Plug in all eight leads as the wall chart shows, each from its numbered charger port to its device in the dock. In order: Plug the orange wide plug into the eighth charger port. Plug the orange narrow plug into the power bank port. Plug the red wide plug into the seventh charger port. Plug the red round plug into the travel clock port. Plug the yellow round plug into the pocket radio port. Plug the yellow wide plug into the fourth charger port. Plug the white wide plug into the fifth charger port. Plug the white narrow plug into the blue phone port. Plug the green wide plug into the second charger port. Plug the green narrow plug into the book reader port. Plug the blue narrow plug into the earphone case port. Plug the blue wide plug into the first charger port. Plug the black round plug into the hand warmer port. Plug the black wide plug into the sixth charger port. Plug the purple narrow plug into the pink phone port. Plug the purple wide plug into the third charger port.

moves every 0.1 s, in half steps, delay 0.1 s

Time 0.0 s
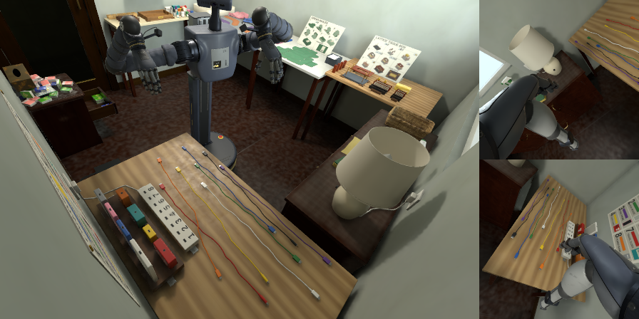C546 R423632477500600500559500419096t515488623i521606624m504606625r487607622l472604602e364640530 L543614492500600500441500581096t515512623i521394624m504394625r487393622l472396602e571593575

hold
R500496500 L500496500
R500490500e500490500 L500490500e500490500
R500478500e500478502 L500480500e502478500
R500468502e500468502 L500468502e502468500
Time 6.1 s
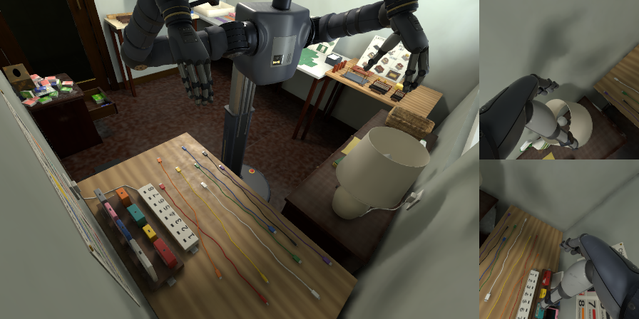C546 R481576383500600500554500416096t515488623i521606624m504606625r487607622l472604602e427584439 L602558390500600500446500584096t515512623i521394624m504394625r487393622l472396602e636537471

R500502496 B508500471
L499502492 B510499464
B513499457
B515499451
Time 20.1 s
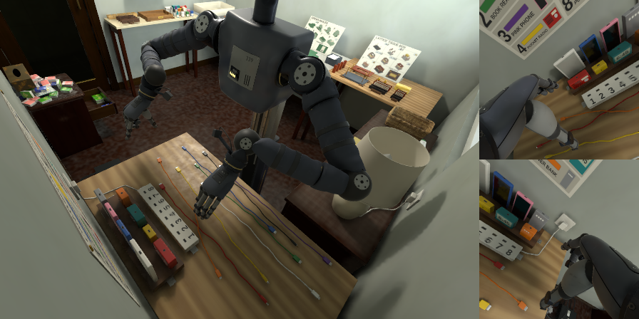C546 R421653425500600500429500429072t515488623i516605624m506544580r490540574l479537570e415615519 L496653351500600500570500571096t515512623i521394624m504394625r487393622l472396602e591615345

Rr500500498l500501496
Rr500500498l500501497 Lm500501500
Rr500500498 Li498500500m500512501r500507501l500501501
Rr500500498 Li496500500m500543488r500533498l502518507
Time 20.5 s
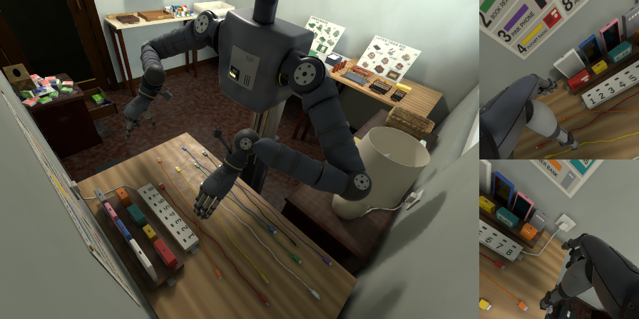C546 R421653425500600500430500429072t515488623i515606624m506543575r490539569l478539560e415615519 L496653351500600500570500571096t515512623i521394624m504395625r487393622l472396602e591615345

Rl501500500 Li495500500m501557464r502561474l505549500
Rr500501499 Lm502541455r502553453l507562474
Rr500501499 Li498500500m502518467r504528453l505541452
Lm501504487r502506474l503514463
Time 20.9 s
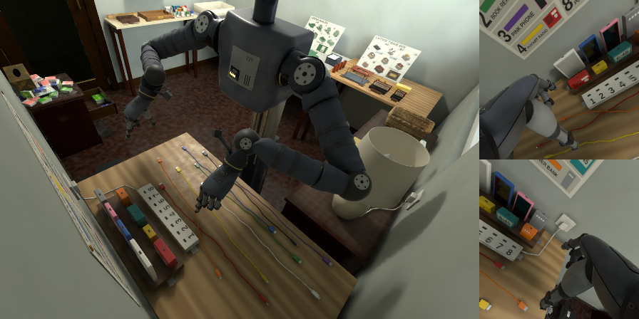C546 R421653425500600500430500429072t515488623i515606624m506543575r490540567l479539560e415615519 L496653351500600500570500571072t515512623i516396624m505454585r490458585l478458590e591615345

Lm500502493r500501492l500498483
Lr500499495l500499494
R502506506500502500500t500507502i500493502 L496500506504496500500t500493501i500507501m500500497
R503516516500504500500t500512502i500489502 L487500517512490501500t500488502i500511502
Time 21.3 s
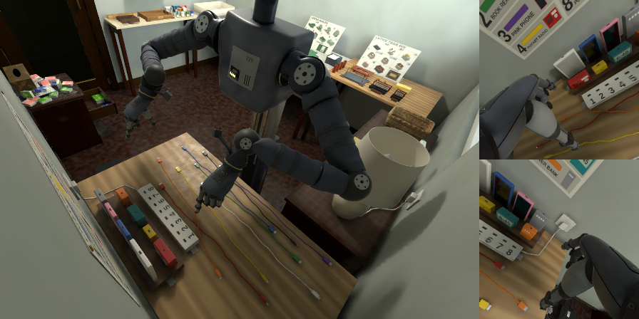C546 R421653425500600500430500429071t515488623i515605624m506543575r490540567l479539560e415615519 L496653351500600500570500571071t515512623i515395624m506457575r490460568l478461560e591615345

R504528526500508500500t500511501i500488501 L478500527518484505500t500487501i500512501
R504538536500510500500t500510499i500489495 L470502538524478506500t500488500i500513500
R507544542500512500500t500508494i500490490 L469502544526476506500t500490500i500511500
R507546544500512500500t500510488i501488483 L469502544528474506500t500489500i500512500
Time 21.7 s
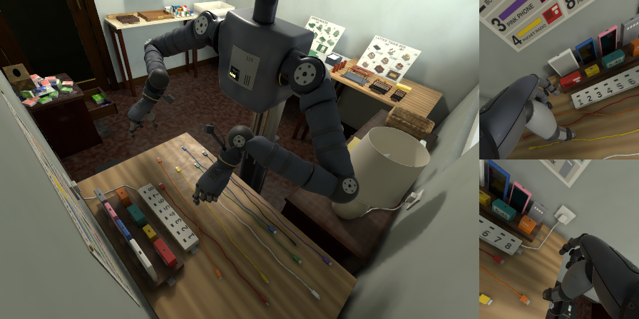C546 R422659431500600500426500433047t515503624i515588623m506543575r490540567l479539560e417614524 L491653358495599515561491579046t515495625i515412625m506456574r490460566l478461560e585620346

R507548540500512500500t501511484i501489487 L469504544528474504500t500488500i500512500e457532513
R506552536500512500500t501510487i501490493 L469504544528474504500t500490500i500512500
R506554532500510500500t501512493i501490498 L469502544528474506500t500491500i500511500
R504556528500506500500t500510498i500495500 L469504544528476506500t500491500i500505500
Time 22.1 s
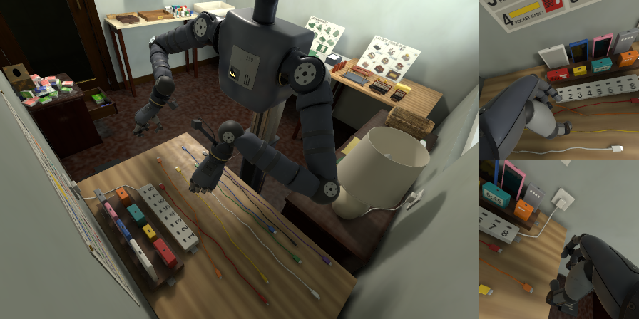C546 R423670439500600500420500440026t517517608i517573608m506543575r490540567l479539560e420614531 L484654368487593533545476586025t515482625i515427626m506456574r490460566l478461560e576628349

R503558522500504500500t500504499i500495500 L469504544528476506500t500500499i500503499
R503562516 L469504544528474506500t501489497i502514496m500500498r500500498l501500499
R503562512t500499500 L469504546528474506500t500498500i500502500m500500499r500501500l501500500
R503562510500502500500t500502500i500499500 L469504546528476506500t501487498i501509498m500500499r500500499l500500499
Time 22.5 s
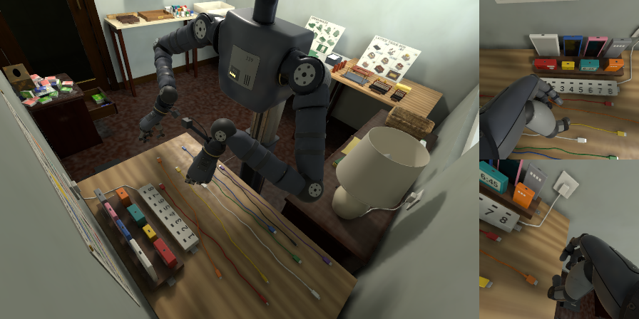C546 R424683443500600500419500442017t517523606i517567608m506543574r490540567l479539560e424616534 L476654378475584548530459586011t516473623i517438623m506456573r490460565l479461559e569635355

R503560510t500503500e510518497 L469504546528476506500t499502501i498494502m500500501r500500501l500500501
R503560510t500500499i500499500 L471504544528474506500
R501556508t501503499i501495498m500500498r500500498l500500499 L471504544526474506500
R501550508500502500500t500501500i500499499m500501500r500500499 L471504544526476506500e482524537
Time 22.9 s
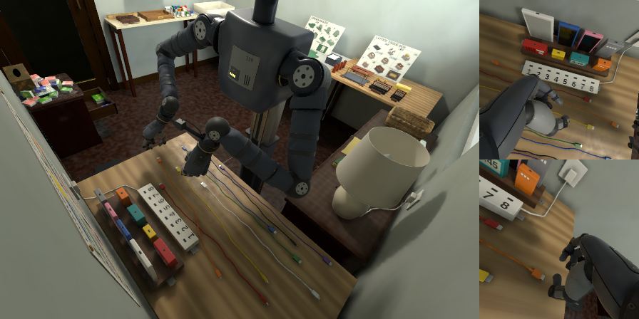C546 R424696445500600500418500442015t517525606i517566608m506543574r490540567l479539560e426620534 L469654388461571559517443580013t515473624i515434625m506456574r490460566l479461560e563643363

R501540508t500504500i500497499m500501499r500500498l500500499 L476504538522480505500i500499500
R502530504t500501501i499502501m500500501r500500501l500500501 L484504527516486503500
R502520504i500502501m500500501r500500501l500500501 L491502517510492501500
L496500506504496502500
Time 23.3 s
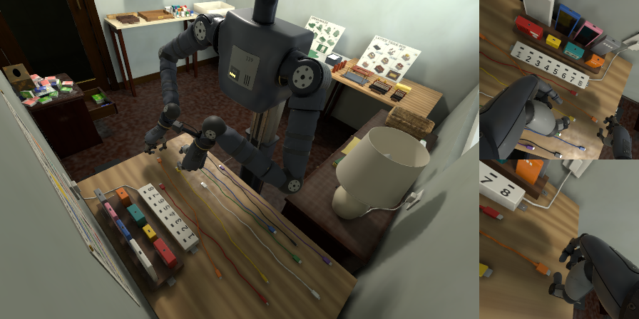C546 R424704446500600500418500443011t517528606i517565607m506543574r490540566l479539559e429623533 L464655395451561563509432573015t515474624i515433626m506456574r490460566l479461560e560647370

hold
L500500500
hold
R502510498500502500500
R504530494498508500500
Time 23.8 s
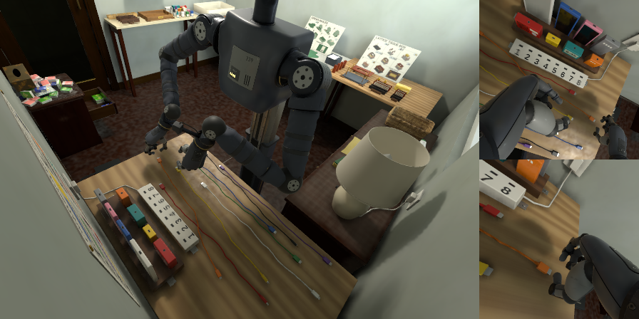C546 R425704447500600500418500443012t517528607i518567608m506544574r490540566l478539560e430624534 L463655396450560562509432572015t515474624i515433626m506456574r490460566l479461560e559648372

R505544492498510500500
R505540492500508502500
R504530494
R502524498500502500500
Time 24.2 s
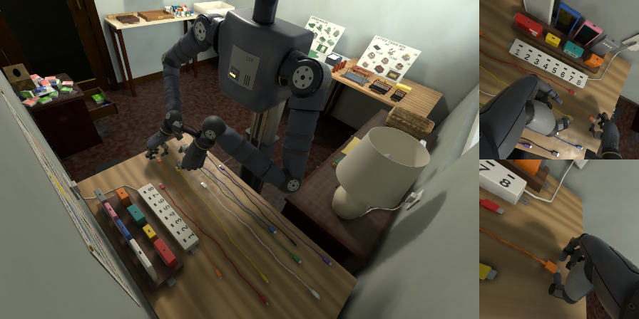C546 R425712445500600499415500448012t517528607i518567608m506544574r490540566l478539560e433629531 L463655396450560562509432573015t515474624i515433626m506456574r490460566l479461560e559648371

R500518500
R500510502
hold
hold
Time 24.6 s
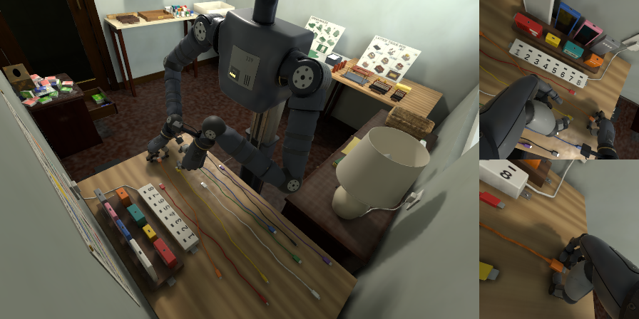C546 R425716445500600499414500449012t517528607i518567608m506544574r490540566l478539560e435632530 L463655396450560562509432573015t515474624i515433626m506456574r490460566l479461560e559648371

hold
Rt500505500i500495500
hold
Ri500495500
Ri501495500
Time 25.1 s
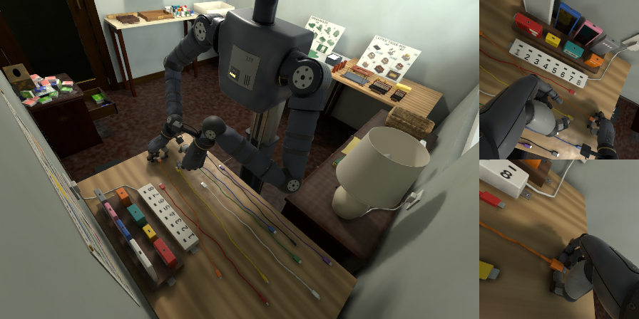C546 R426716445500600499414500449006t517532607i518563608m506543574r490540566l478539560e435632530 L463655396450560562509432573015t515474624i515433626m506456574r490460566l479461560e559648371

Rt500497499i500499499
Rt501500498i501498498m500500499r500500499l500500499
Rt501503497i501496497m500500497r500500497l501500497
Rt501505498i501495497
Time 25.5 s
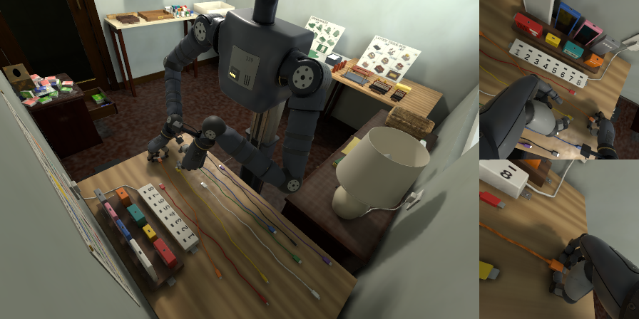C546 R426716445500600499414500449006t517531605i518561607m506543573r490540566l478539559e435632530 L463655396450560562509432573015t515474624i515433626m506456574r490460566l479461560e559648371

Rt500503499i500495498m500500497r500500497l501501497
Rt500504499i501494498m500500497r500500497
Ri501493498m500500497r500500497l500500498
Rt500505498m500500497r500500497l500500498
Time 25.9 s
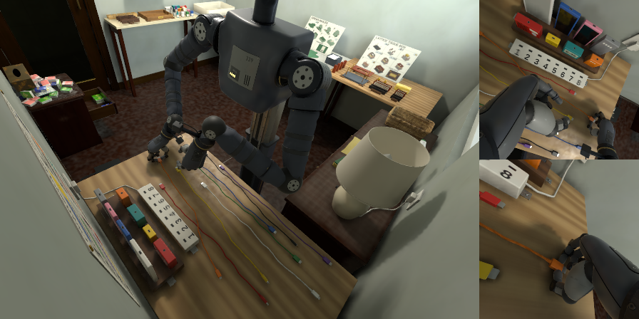C546 R426716445500600499414500449004t518532606i518560608m506544569r490540562l479540556e435632530 L463655396450560562509432573015t515474624i515433626m506456574r490460566l479461560e559648371

R502490498
R502472496m500500497r500501497l500501498
R503448492494504500500e485480509
R505428488486510499500m500500497r500501498l500501498
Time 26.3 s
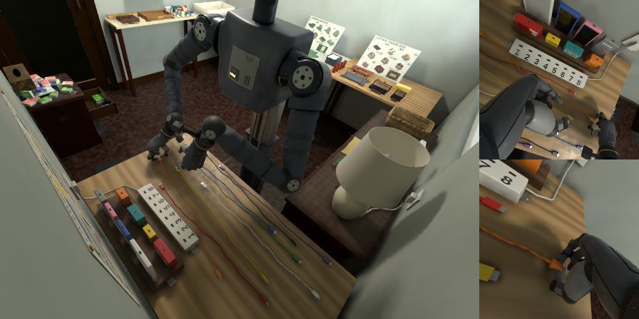C546 R426712444500600499414499449004t518532606i518560608m506544566r490541558l478541553e434631530 L463655396450560562509432573015t515474624i515433626m506456574r490460566l479461560e559648371

R511420481480514497500
R518422473476516498500m500501498r500501499
R522432465474518498500
R523450458472520498500
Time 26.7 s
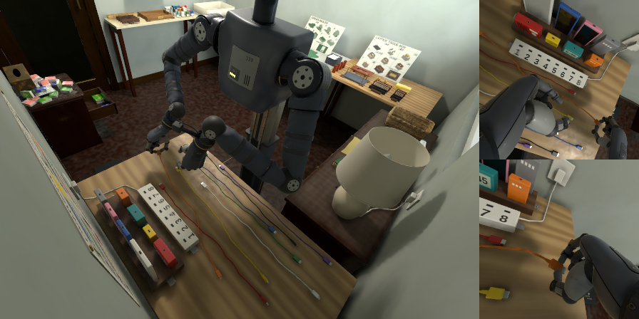C546 R429695439500599483409493459005t518532606i518560608m506544563r490542557l478541552e433627533 L463655396450560563509432573015t515474624i515433626m506456574r490460566l479461560e559648371

R525464454472520498500r499501499l500501499 L498500502
R529470452472518498500e531538480 L492502507
R529472450470520498500e533540476 L489506513
R529474448470520498500 L485508517
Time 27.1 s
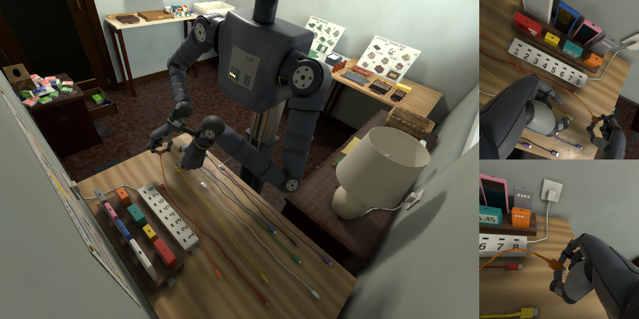C546 R435687429499593463404488474005t518532606i518560608m506545563r490542556l478542551e438634531 L463655397450560563509432572015t515474624i515433626m506456574r490460566l479461560e559648372

R531474448470520498500 L481506519
R531474448470520498500 L481506519
R531474448472518498500 L485506517
R529476450472518498500e546538461 L487506515
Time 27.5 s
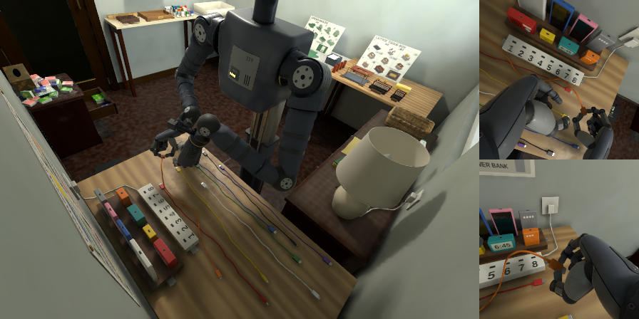C546 R441681417494583444401487491005t518532606i518560608m506545563r490542556l478542551e448643525 L459657401450560563509432573015t515474624i515433626m506456574r490460566l479461560e555649374

R525478456476516498500 L489506511
R520484467482512499500 L491504511
R513490481488508499500 L493502509
R505496492
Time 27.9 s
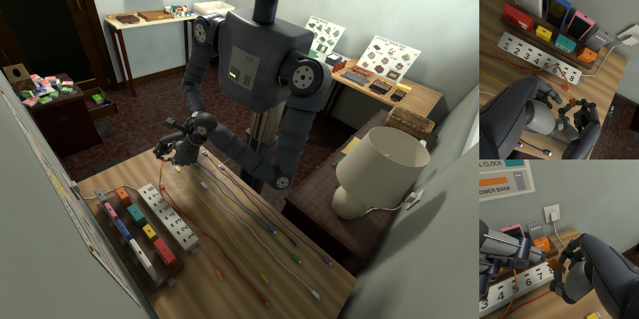C546 R446677408488573433401488504005t518532606i518560608m506545563r490542556l478542551e457650518 L456658403450560563509432572015t515474624i515433626m506456574r490460566l479461560e553650376

hold
R500500500
hold
hold
L497512510
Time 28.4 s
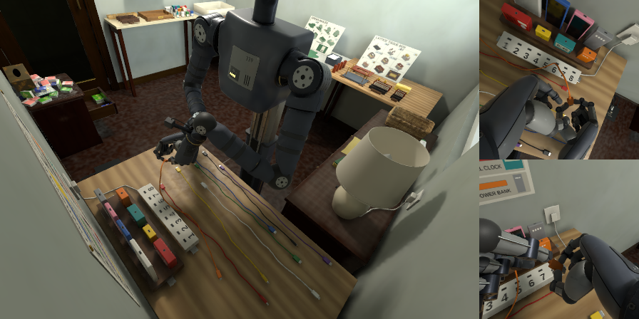C546 R446676407488572432401488505005t518532606i518560608m506545563r490542556l478542551e459651517 L456658403450560562509432573015t515474624i515433626m506456574r490460566l479461560e552650376

L489524519500500498500
L485534519
L485536513
L490538495502498498500
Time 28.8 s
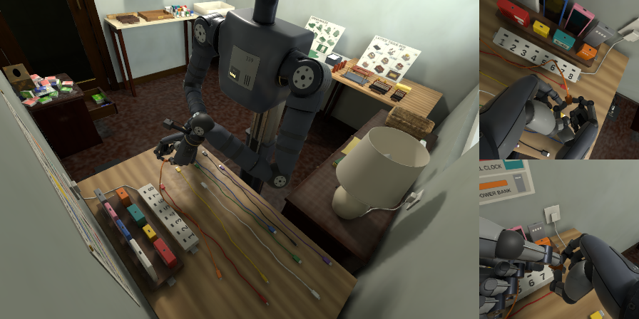C546 R446676407488572432401488505005t518532606i518560608m506545563r490542556l478542551e459651517 L454662406451560563508432572015t515474624i515433626m506456574r490460566l479461560e551651379

L491536481
L489528479
Rt499504498i501493496r500501500 L485518487
L484508497
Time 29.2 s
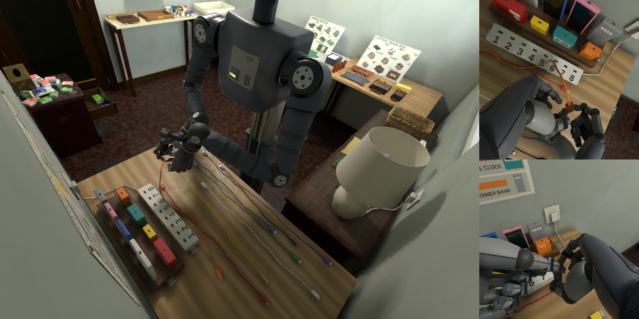C546 R446676407488572432401488505005t518532606i518560608m506545563r490542556l478542551e459651517 L452670404451560563507431572015t515474624i515433626m506456574r490460566l479461560e552651379

L488504503
L492502503
hold
hold
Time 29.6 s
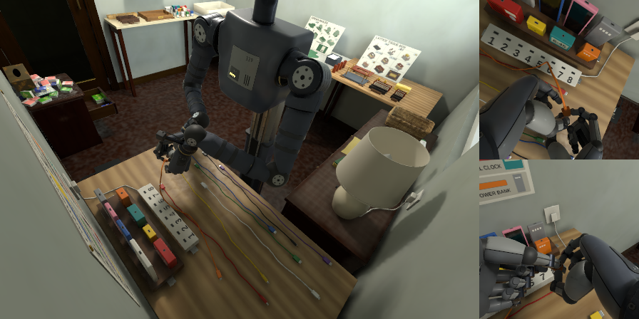C546 R446676407488572432401488505005t517532606i518560608m506545563r490543556l478542551e459651517 L449671403451560563507431572015t515474624i515433626m506456574r490460566l479461560e550651380

hold
L498502504t500496500i500505500
L497504508t500495500e498498498
L495504510500500502500i500506500
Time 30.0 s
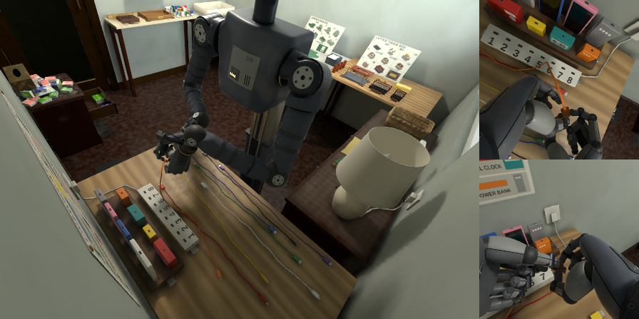C546 R446676407488572432401488505005t517532606i518560608m506545563r490543556l478542551e459651517 L449671403451560563507431572013t515474624i515433626m506456574r490460566l479461560e550651380

L495504508t500496500i500506500
Lt500496500i501506500
Lt500496500i501506500
Lt500496500i501506500
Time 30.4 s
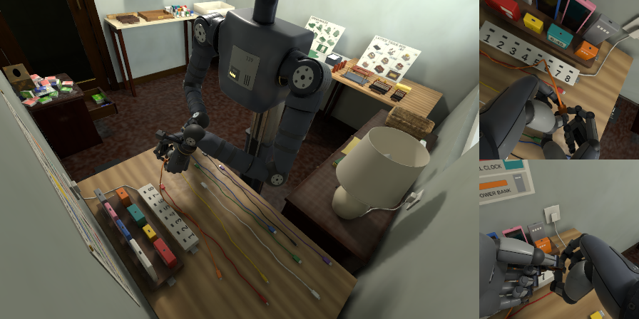C546 R446676407488572432401488505005t517532606i518560608m506545563r490543556l478542551e459651517 L448672405450560563508431572004t515468624i516441626m506456574r490460566l479461560e550651380

Lt500496500i500501499
Lt500496500
Lt500497499i501507498r500500499l500500499
Lt501494498i502512497m500500498r500500497l500500498
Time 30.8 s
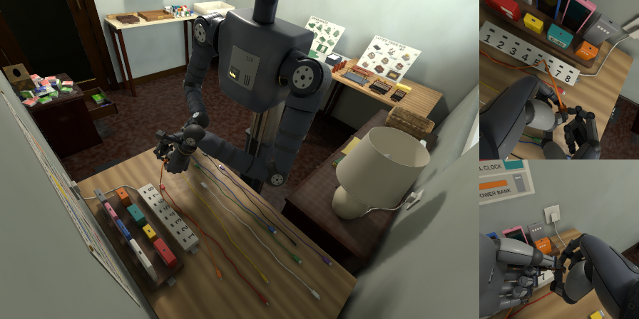C546 R446676407488572432401488505005t517532606i518560608m506545563r490543556l478542551e459651517 L448672405450560563508431572000t515465625i516443626m506456574r490460566l479461560e550651380

Lt501490496i502515495m500500497l501500497
Lm500500497r500500497
Li502512496m500500497r500500497l501499497
Lm500500497r500500497
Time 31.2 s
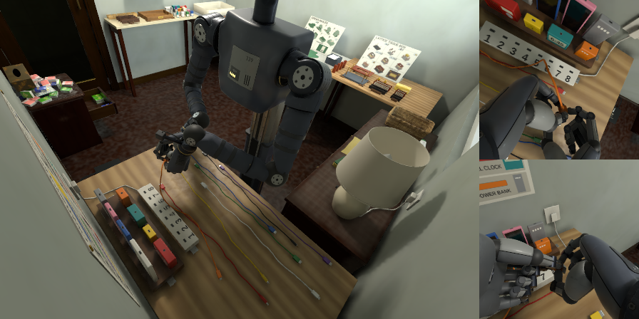C546 R446676407488572432401488505005t517532606i518560608m506545563r490543556l478542551e459651517 L448672405450560563507431572000t515465624i516446626m506456571r490460563l479461557e550651380

Lm500500497r500500497l500500498
Lm500500497r500500497l500500498
hold
Rt500503499i501494497 Lm500500497r500499497l500499498
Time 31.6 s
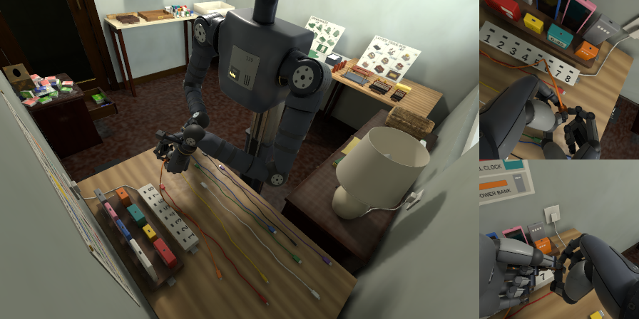C546 R446676407488572432401488505005t517533606i518560608m506545563r490543556l478542551e459651517 L448672405450560563507431572000t515465624i516446626m506456567r491460560l479460554e550651380

Rt500501499i500498499
Rt500499500i500501500 Lm500500497
Rt500497501i500502500 Lm500499498r499499499l500499499
Rt500496502i500503500
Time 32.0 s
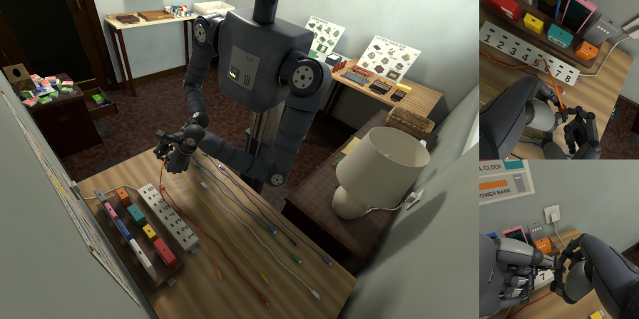C546 R446676407488572432401488505005t517532606i518561608m506545563r490543556l478542551e459651517 L448672405450560563508431572000t515465624i516446626m506456564r491459557l479460552e550651380

Rt500495501i500504500
Rt500494500i499508500m500499505r500498503l501498503 L500500500r500498499
Ri499506500m500498507r500499503l501497505
Rt500498499m500499507r500498506l500499503
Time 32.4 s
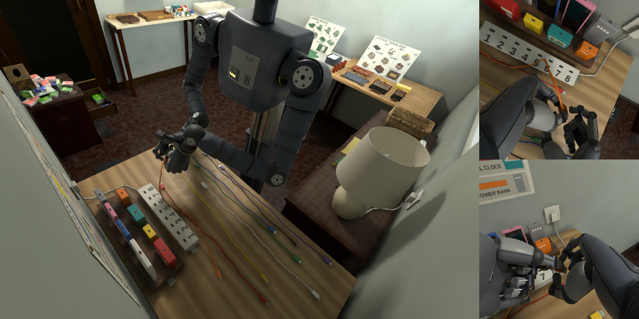C546 R446676407488572432401488505014t517526607i518566608m506544564r490543557l478542551e459651517 L448672405450560563508431572000t515465624i516446626m506455563r490458556l478459551e550651380

Rm500500506r500499504l500499505
Rm500501504
Rm500501503r500500502l501499504
R500500502r500500502 L502500498
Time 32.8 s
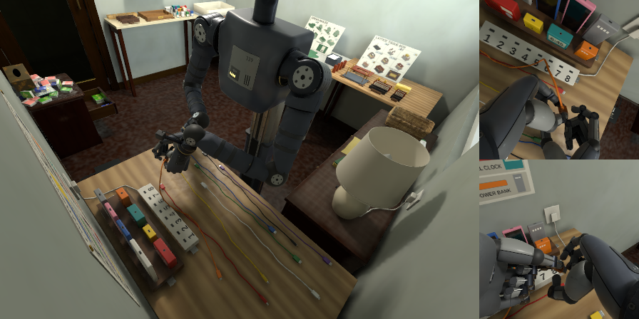C546 R446676407488572432401488505017t517524606i517570608m506543573r490541562l478539558e459651517 L448672405450560563508431572000t515465624i516446626m506455563r490457556l478459551e550651380

R501506514m500500501r500500502 L503496486
R498512528500500502500r500500502 L506492474498502502500
R482514535500498504500 L501496478488510505500
R464510534502496506500e466472536 L491502487478518505500
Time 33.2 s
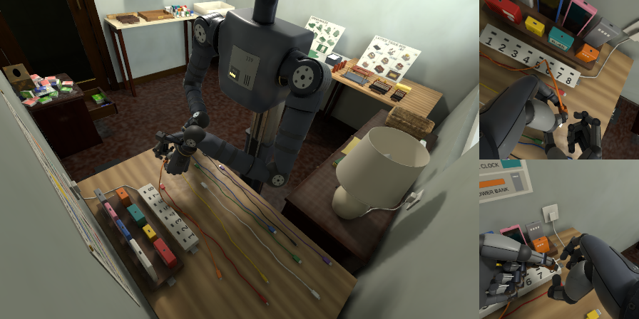C546 R446678410488572432401488505018t517524606i517570608m506544574r490541565l479539560e458650520 L448671402450560563508431572000t515465624i516446626m506455563r490457556l478459551e551651379

R450506529505494508500 L481508491472522508500
R443502524505494510500 L477512491470524508500
R443500522505494510500 L475514490470524508500
R445498522505492510500 L475514490472524508500
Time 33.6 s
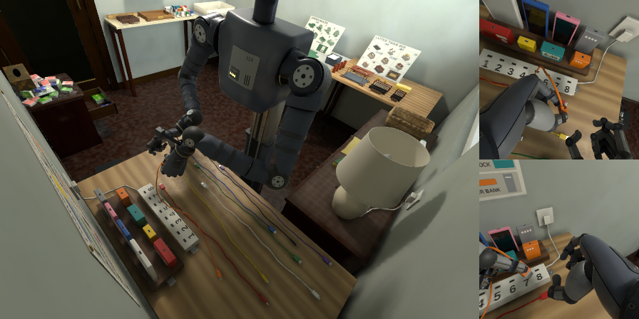C546 R436679417486573433402482501017t517524606i517570608m506544574r490541566l479539560e451644527 L446673400456569558523446581000t515465624i516446626m506455563r490457556l478459551e549648375

R445498522505492512500e459464523 L477514489472524508500
R445500522505494510500e461464519 L475514492470524508500
R443500520505494510500e465466518 L475514490470522508500
R443500520505494510500e469466518 L473516490470522508500
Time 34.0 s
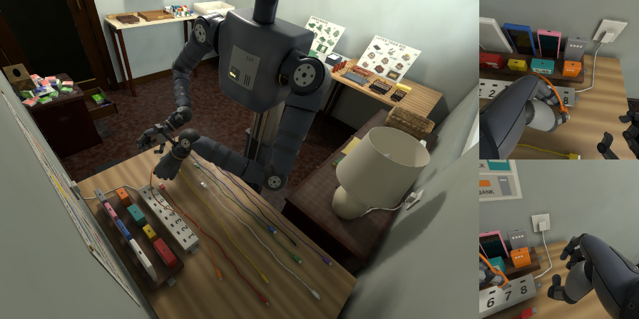C546 R424679421484574435403475495017t517524606i517570608m506544574r490541566l479539560e443636532 L441677397462578550540466585000t515465624i516446626m506455563r490457556l478459551e546646372

R445500522505494510500 L467522486473524510500
R447500519505494510500 L457528483473524510500i502513496
R453498517503494508500 L453532481472524508500
R461498515503496508500 L455534481472522508500e470486494
